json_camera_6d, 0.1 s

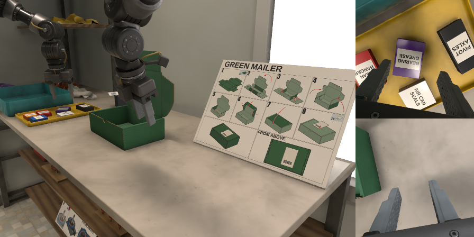R -86 -4 743, 18 80 58, 65 35 -68, 40. L -518 -101 1265, 1 89 46, 100 -3 5, 66. Base. Camera 354, 0 -96 -29
{"right": {"position": [-0.086, -0.004, 0.743], "rotation": [0.744, -0.493, 0.451, 0.645, 0.352, -0.678], "gripper": 0.040}, "left": {"position": [-0.518, -0.101, 1.265], "rotation": [-0.061, -0.457, 0.887, 0.998, -0.034, 0.051], "gripper": 0.066}, "base": [0.000, 0.000, 0.000]}

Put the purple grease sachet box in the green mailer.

{"right": {"position": [-0.085, -0.004, 0.743], "rotation": [0.744, -0.493, 0.452, 0.645, 0.351, -0.679], "gripper": 0.040}, "left": {"position": [-0.529, -0.100, 1.274], "rotation": [-0.092, -0.455, 0.885, 0.996, -0.032, 0.087], "gripper": 0.066}, "base": [0.000, 0.000, 0.000]}
